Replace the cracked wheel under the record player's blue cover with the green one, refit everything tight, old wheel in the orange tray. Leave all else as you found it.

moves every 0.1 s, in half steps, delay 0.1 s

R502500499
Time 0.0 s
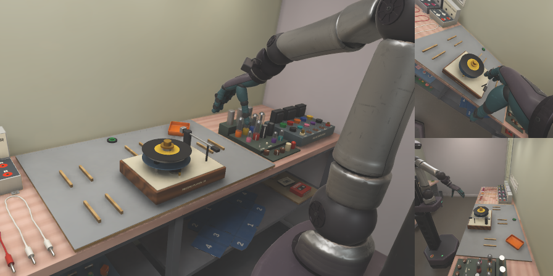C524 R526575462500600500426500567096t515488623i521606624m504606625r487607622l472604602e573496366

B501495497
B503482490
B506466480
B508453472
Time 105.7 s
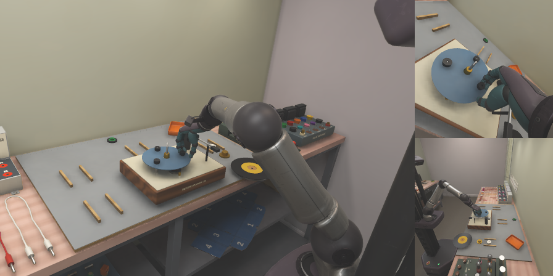C524 R496627498500600501431499572031t514526624i523578627m504567625r490540566l479539560e532556395

R448502528i500488498
R493502548i500496499m503500500e494512555
R547498562i500501500m501500500
R566498560
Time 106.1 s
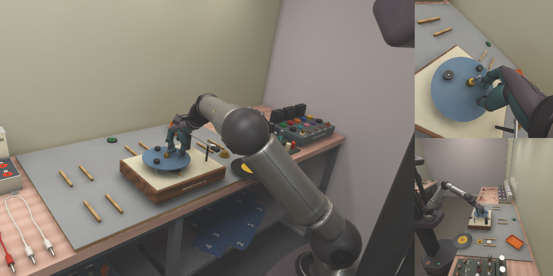C524 R488628500500600500429500570027t519525625i524565625m507568625r490540566l479539560e528560398

R546498521t491502499m499500500
R517498480t483503499i500495500m499495500
R488496455500506500500t493504499i500491500
R488494463500514500500i500496500m500495500
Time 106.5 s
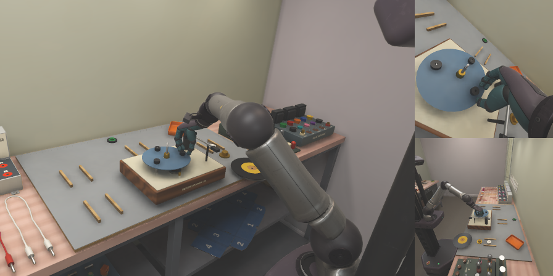C524 R494628503500600500429500571024t515525624i524564625m506565625r490540566l479539560e530559402

R497496487t500499500i500496500m500495500
R502498499500508500500i499500500m500495500
Rt501504499i499497499m500500499r500500499l500500499
Rt501509498i499496498m500499498r500500497l500500498
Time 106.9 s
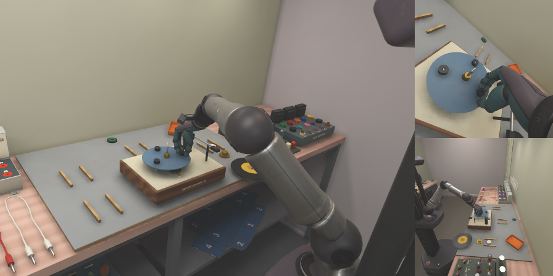C524 R493627500500600500434500575021t515525624i524561625m506560625r490540566l479539560e529559397

Rt501514497i499493498m500496497l501500497
R504498499500496500500t501509499i499495499m500497499r500500497l501501497
R504494499500474500500t501506499r500500497
R503488500500454500500r500500497l501501498
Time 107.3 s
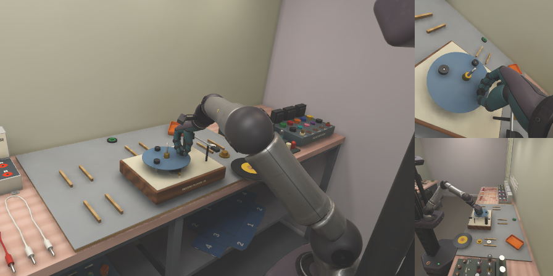C524 R493627500500600500433500574015t515530623i524560625m506560624r490540563l479540556e529559396

R503478500501448502500i499494498m500497499r500500497l500500498
R503464500501458502500t499507499i499493498m500496499r500500497l500500498
R502436499501474502500t499509498i499492498l500500498
R493418495t500507498m500496499r500501498l500501498
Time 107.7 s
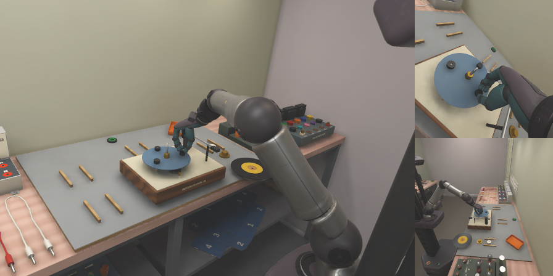C524 R493623500500600500416500554007t516535623i523556624m506557624r490540559l479540554e534555403

R461422481500492500500t501506498i500497499m500496499
R425442463498494501500t499497503i501505502m500502502r500500508l500499507
R429470465500494500500t499496503
Rt500496501i501503501m500502501
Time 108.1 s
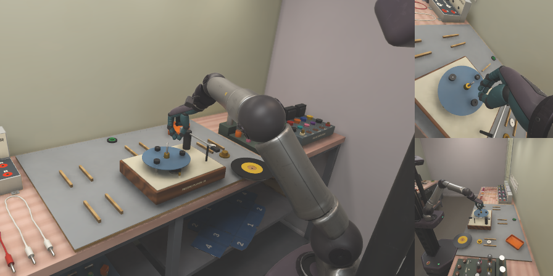C524 R485612496500600500413500549003t515537623i523555625m506556624r490540562l479539556e535554402

Rt500499500i500501500m500502500
R502498499498500501500m500501500
Rt500500501
hold
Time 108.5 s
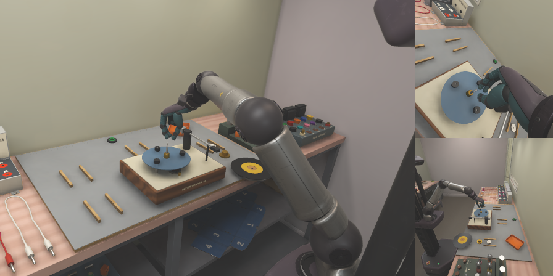C524 R482611495500600500412500548007t515535624i523558625m506558625r490540566l478539560e534555400

hold
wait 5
R526498509500516500500t500493500i500508500m500507500
R547500518500530500500t500487500i500513500m500513500
R563506526500542500500
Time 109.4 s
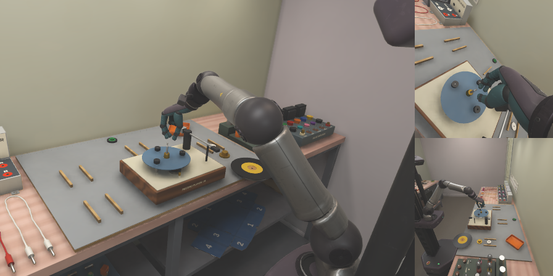C524 R483611496500600500414500552015t515532625i523562625m506562625r490540566l478539560e534555400

R560516525500540500500
R545532520500530500500
R527546511500518500500
R512552505
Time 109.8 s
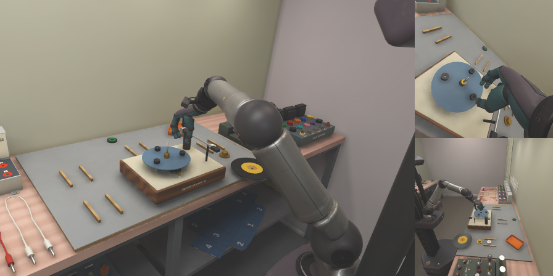C524 R492615500500600500428500569033t515523624i523571625m506571625r490540566l478539560e533555397

R504554502
R503554500
R503552497
R504536499
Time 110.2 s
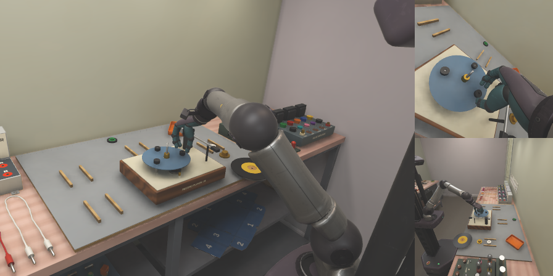C524 R493624500500600500429500570033t515523624i523571625m506571625r490540566l478539560e531557398

hold
hold
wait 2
R503498500500502500500t500503499
R503498500500506500500t500508499i500498500m500498500r500500499l500500499
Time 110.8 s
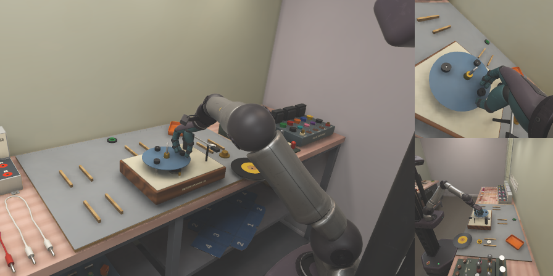C524 R493628500500600500429500570033t515523624i523571625m506571625r490540566l478539560e530558398

Rt500502500i501500500m500500501r499500500l501500500
R504498502t500505499i500498499m500498499r500500499l501500499
R518498516500498500500t500499500i500497500m500497500r500500501l500500501
R533498527500494500500t500502499i500499500m500498499r500499500l500499500
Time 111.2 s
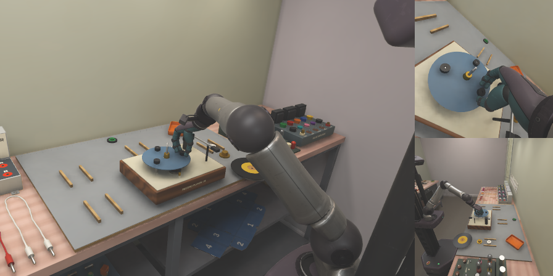C524 R493628500500600500431500572027t515528624i524569625m506570625r490540566l479539559e530558397

R539500509t500507499i500497500m500497499r500500498l500500498
R530500477t501512497i499495499m500495498r500500497
R490498438t500497501i500499500m500500501r500500501l500500501
R451498426i500500501
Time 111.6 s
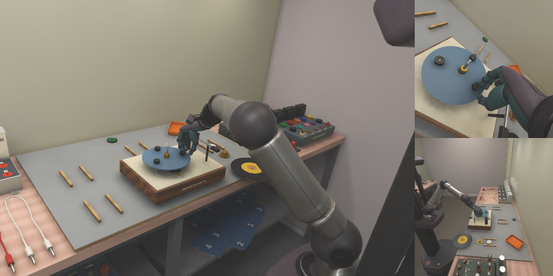C524 R498628502500600500429500570016t515535622i523567625m506565624r490540564l479539558e532557399

R424500456
R429502502i500487499
R445502528i500486498
R485502541i500493498m504502500
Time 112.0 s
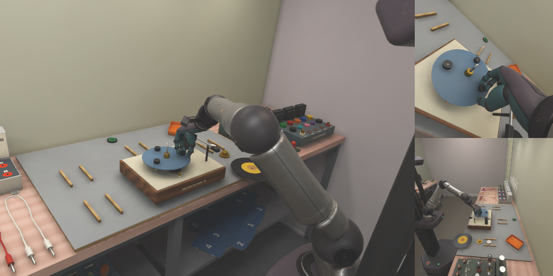C524 R493627498500600501431500573025t515528624i524570626m504566625r490540566l478539560e530558395

R546498561i500500499m501500500e510498559
R570496559i500503500
R571498516t493500500
R557498468t486502501i500502501
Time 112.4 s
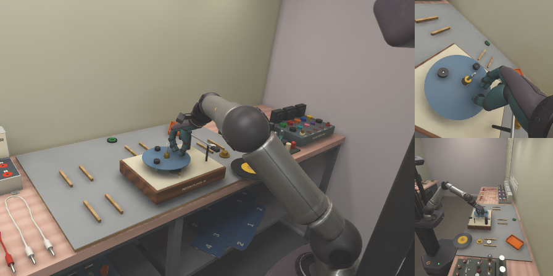C524 R491628503500600499428501570026t531525624i524565625m507567625r490540566l478539560e529560402

R503498422t485506499
R453498409t496502499
R426500452t499501500
R429502502i502487498
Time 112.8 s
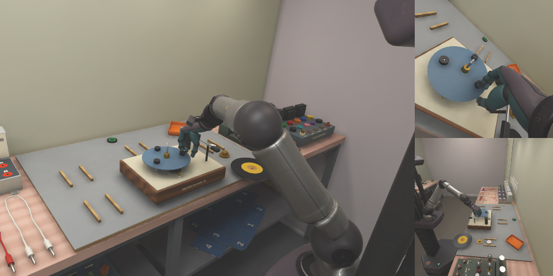C524 R497627498500600501430499572030t513527624i522578627m506567625r490540566l478539560e532556395

R447502526i500487497m502501500
R501500551i500496499m502498500
R548498564i500501500m500499500
R564496561i500502501
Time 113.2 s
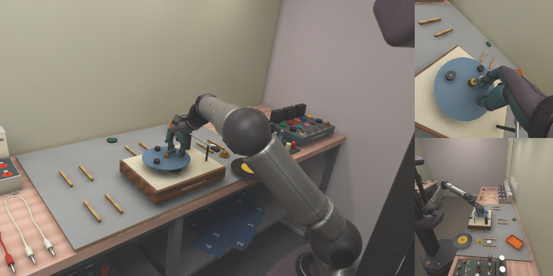C524 R488628499500600500429500570024t515527625i524564624m506567625r490540566l478539560e528560398

R544498521t493502500
R516498479t486503500
R491498458t486509498
R488498463t496502499
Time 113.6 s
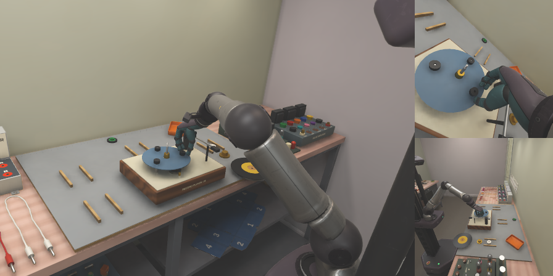C524 R495628504500600500429500571027t518525625i524566625m506567625r490540566l478539560e530559402

Rt499500500
hold
hold
hold
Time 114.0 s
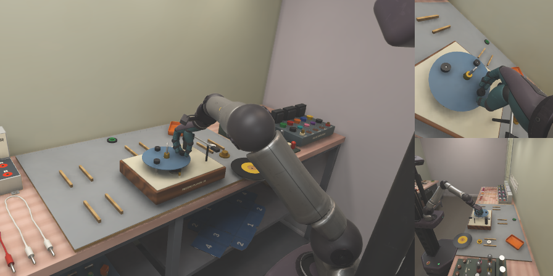C524 R493628500500600500429500570025t515526625i524566625m506567625r490540566l478539560e530558398

hold
R500500497
hold
hold
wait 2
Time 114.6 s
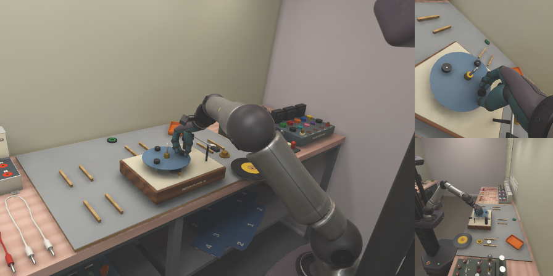C524 R492628500500600500429500570025t515526625i524566625m506567625r490540566l478539560e530558398

R503498500500518500500t500499500i500501500m500501500
R503498500500536500500
R502498499500552500500i500501500
R502496499501558502500
R503496500501560502500e453556456
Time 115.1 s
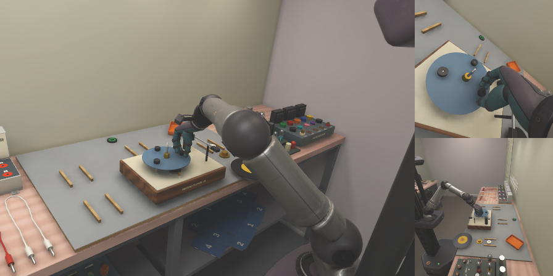C524 R492628500500600500441500581027t514526625i524567625m506567625r490540566l478539560e526561394

R503496500500558500500t501507500i500494500m500494500
R503498500500538500500i500489500m500489500
Rt500506500i500494500m500495500
Rt500502499i500497499
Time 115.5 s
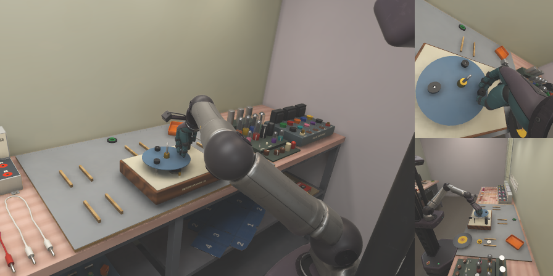C524 R492627500500600500471500596017t515530625i524562626m506562626r490540566l478539560e519571387

Rt501509498i499498499m500497498r500500499l500500499
Rt502515496i499495498m500493497r500500497l501500497
Rt502514496
Ri499494498r500500497l501501497
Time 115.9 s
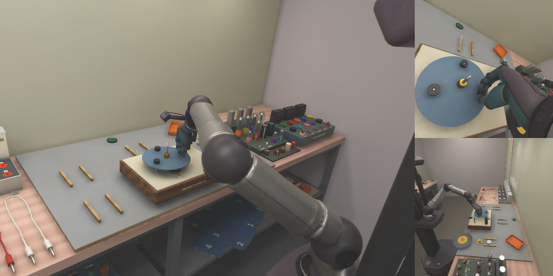C524 R493627500500600500472500596014t515531625i524560625m506561625r490540564l479539558e518571387

R503498500500496500500m499493497r500500497l501501497
R503498500500482500500t501513496r500500497
R503498500500464500500r500500497l500500498
R503496500500452500500
R503496500500446500500r500501497l500500498
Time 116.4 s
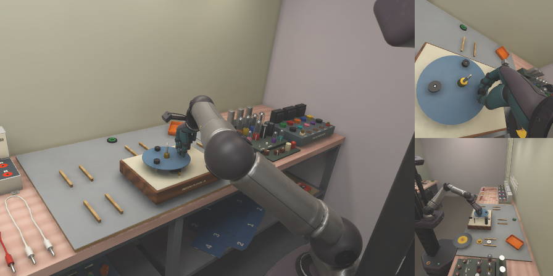C524 R493628500500600500464500593014t515532624i524560625m506561625r490540560l479540554e520568388

R503496500501446502500
R503494500501448502500t498515496i499493498l500501498
R502492499501452502500t497516495m501493498r499501499
R502492499500456500500t495518494i498492497m501493497l500501499e537470542
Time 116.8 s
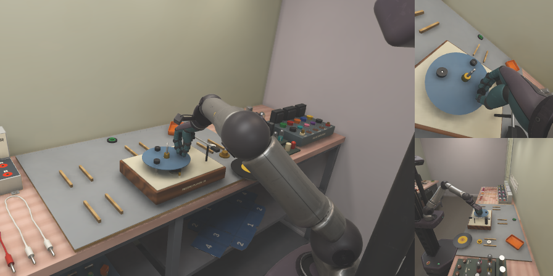C524 R493627500500600500437500578013t519532625i524560625m505560625r490541558l479540552e528560395

R502490499500458500500r500501499l500501499e532476541
R503490500498460501500t494517494r500501499
R504494502498472501500i499494498m499490495r500501499
hold
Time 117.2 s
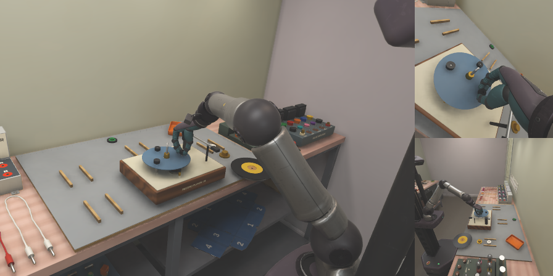C524 R492626499500600500419500559013t515533624i524558624m507562626r490542556l478541551e534555401

hold
R503498500
hold
hold
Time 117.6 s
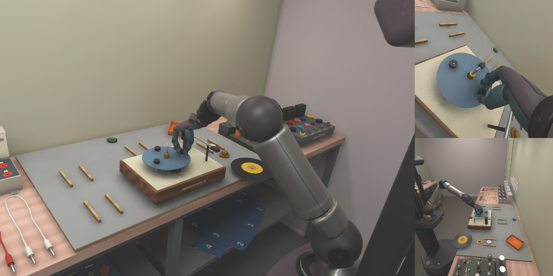C524 R492626499500600500416500554013t515532624i524558624m506562626r490542556l478541551e535555404

R504492502
R504480502
R504456502i499496499m500489495r500501500
R500434497t500515496i499497500m500490496
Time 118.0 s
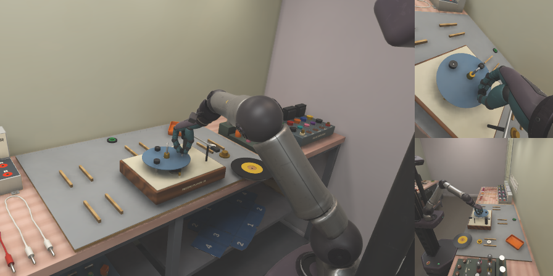C524 R492625500500600500416500554013t514532624i524558624m506562626r490542556l478541551e535555403

R480424488500498500500t500512497i499498500
R451428476500496500500m500490496
R411452459500492500500t501512496
R380478444500488500500
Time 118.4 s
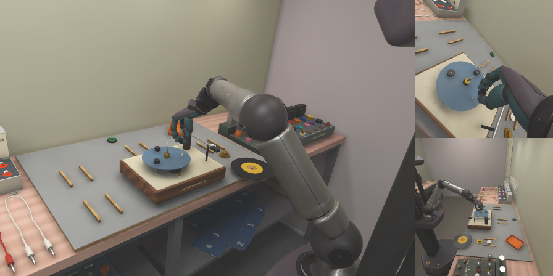C524 R489613498500600500415500553013t513532625i524558625m506562626r490543556l478541551e536553402

R361496434500486500500
R354504432500486500500
R354504432501486502500
R354504432501486502500
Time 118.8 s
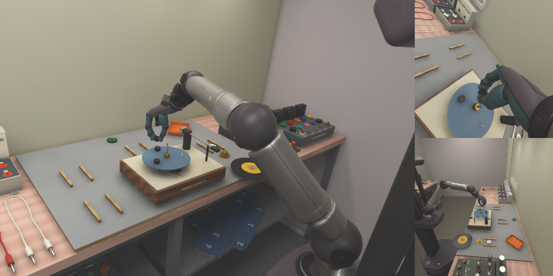C524 R467611488501600500411501546013t514532624i524558625m506562626r490543556l478541551e530558398

R353504430501486502500
R353504430498486501500
R356512433498486501500t501514496i499497499
R362524435498486501500t501516495i499496498m500489495
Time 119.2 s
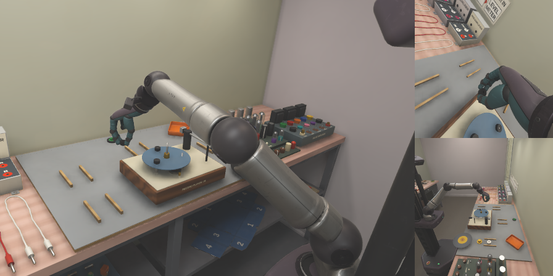C524 R441612476501600500408500539013t514532624i524558625m506562626r490543556l478541551e521568398

R383560441501490502500t501517494i499495498m500488495
R408596449501492502500
R438626460
R462634470t500514496i499496499m500489495
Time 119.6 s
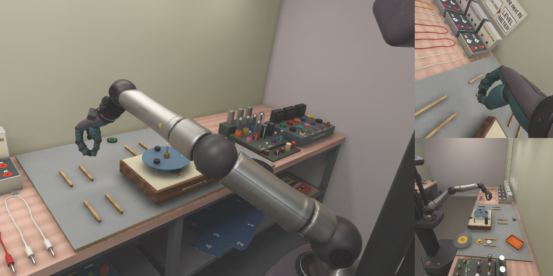C524 R420621466501600500406501533013t514533624i523558625m506562626r490543556l478541551e514580403

R478618480t500511497i500498500m500490496
R487594485
R495566494e491522495
R499552496
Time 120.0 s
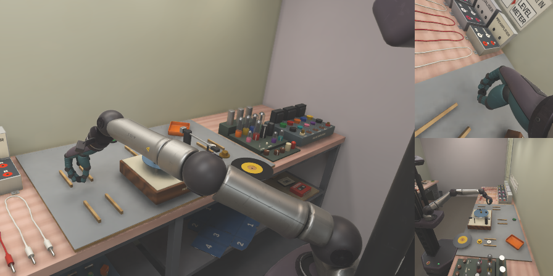C524 R414642461501600500405500532013t514532624i524558625m506562626r490543556l478541551e509589399

R502542499
R503540500
R503528500
hold
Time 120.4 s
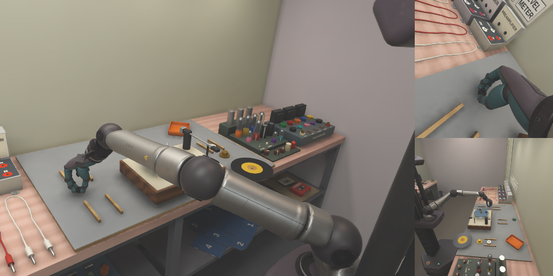C524 R413651461500600500405500532013t514532624i524558625m506562626r490543556l478541551e508591398

hold
Rt501514496i499497499m500489496
Rt501516495i499496498m499489495
Rt501513496i499497498m499491496
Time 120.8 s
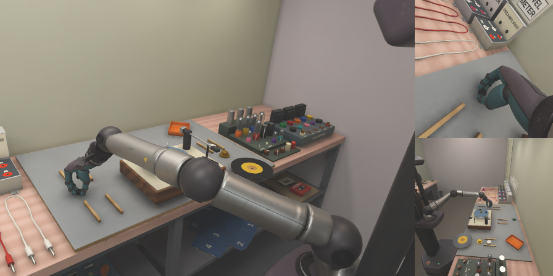C524 R413652461500600501405500532013t514532624i524558625m506562626r490543556l478541551e508592398

R503500500498504501500t500504499i500499500m500497499
R503498500498506501500t500499500i500502501m501502501
Rt500497500i500504501m501504501
Rt500495500i500506500m500505500
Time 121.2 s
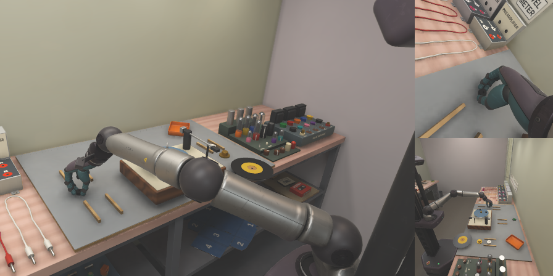C524 R413652461500600500406500533015t514530625i524558625m506563626r490543556l478541551e508592398

Rt500490500i500512500m500510499r500498503l500499504
R504494499t500493500r500497504l500499503
R504472499i500506500m500503500r500498506l501498505
R504444499t501500500l500500503
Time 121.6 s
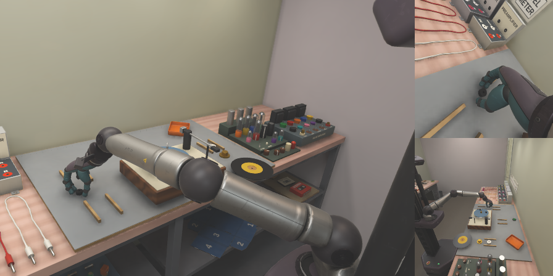C524 R413652461500600500406500534034t514522625i524570626m506572625r490541559l478541553e508592398

R503408500r500500502l500500503
R503388500m500499500r500500502l500500502
R503390500r500500502
R507406502r500500502l501500501
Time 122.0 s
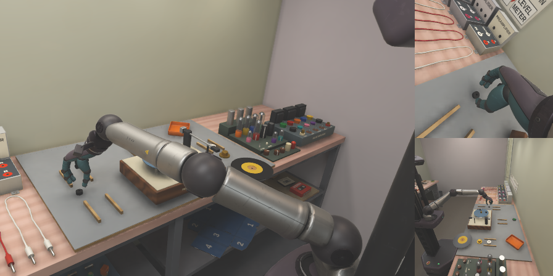C524 R413640461500600500406500534034t515522625i524571625m506571625r490540563l478540557e510588399

R526438515500498500500r500500502l501500501
R547462534500496500500
R576478557500492500500l500499501
R597480573500490500500
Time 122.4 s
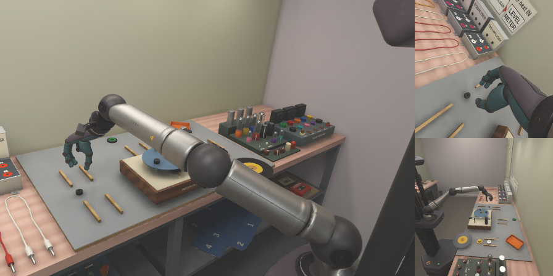C524 R416627463500600500406500534034t515522625i524571625m506571625r490540565l479540559e512583401

R613478585500488500500
R621478592500488500500e541446539
R624478595500488500500
R622478593500488500500
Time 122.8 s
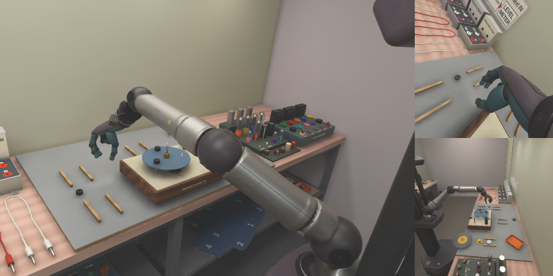C524 R434624477500600500404500527034t515522625i524571625m506571625r490540566l479539559e518574404

R624476592500488500500
R621478592500488500500
R616480586499488498500
R604486577499490498500
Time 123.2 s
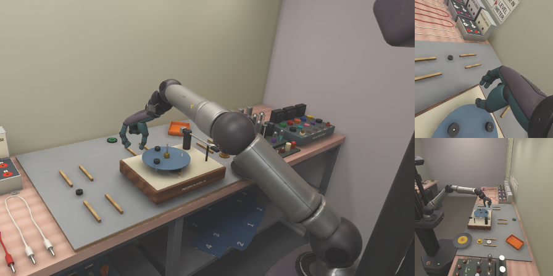C524 R454621493499600500402499521034t515522625i524571625m506571625r490540566l479539559e525568413

R577504558500492500500
R551526536
R525546518500500500500
R512550505t500507500i500494500m500494500
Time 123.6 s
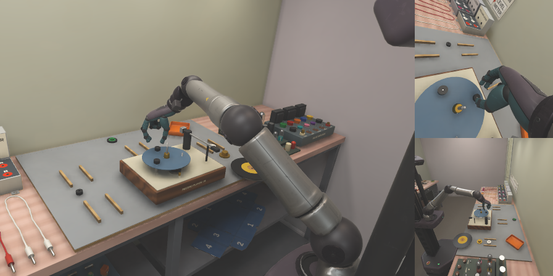C524 R468621504499600500401499515034t515522625i524571625m506571625r490540566l479539559e529566422

R505538503t500513500i500488500m500488500
R503520500500498500500t500505500i500495500m500497500
Rt501511497i499495498m500495498r500500499l500500499
R502500499t502523491i498491496m499491495r500500497l501501498
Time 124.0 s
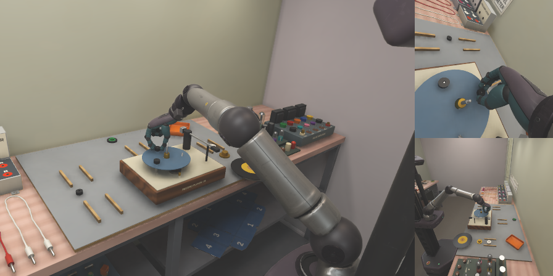C524 R470628505500600500401500516018t515530625i524562626m506563626r490540566l479539559e528568422

Rt504535484i498485494m499484492l501500497
Rt504535483i498485494r500500497l501501497
Rt504535483i497483494m499485493r500500497
R499496498500496500500i497484494r500500497l500500498
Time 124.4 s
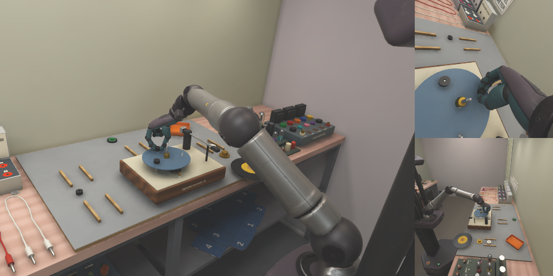C524 R470628505500600500401500515013t515533624i524561624m506561624r490540563l479539556e528568422

R499496498500480500500r500500497l500500498
R499498498500460500500l500500498
R499498498501444502500r500501497l500501498
R499498498501438502500
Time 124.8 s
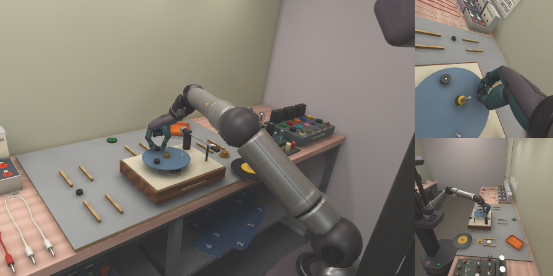C524 R470628505500600500400500506012t516533624i524560624m504560624r490540559l479540554e529569425

R499498498501436502500
R499498498500440500500m501487494r499501499l500501499
R500498497498456501500
R500498497
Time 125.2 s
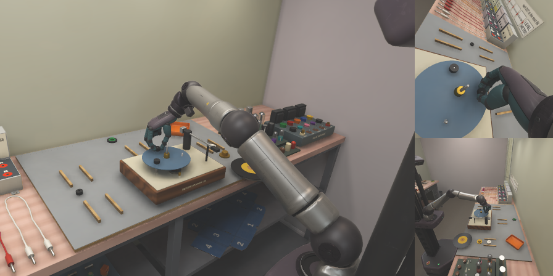C524 R470628505500600501405500470012t516533624i524560624m505560624r490541557l478541552e531576437

Ri497483493r500502499l500500499
R499498496500498500500
hold
R499498496500504500500t501526489i497488496m500490496
